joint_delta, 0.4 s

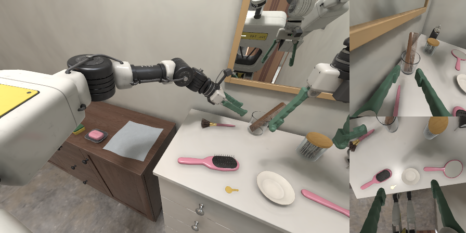R joints 162 16 -116 91 -77 41 160, 570 -157 233, 0 0 -100, 0 -100 0, 124. L joints 121 20 -100 64 -24 25 82, 799 -19 124, 29 -80 -52, -94 -35 1, 42. Torso joints 431. Camera 204 36 484, 72 32 -61, 41 -91 0

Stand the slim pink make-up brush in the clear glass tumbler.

R500500500500500500499500 L624462367476311558519500
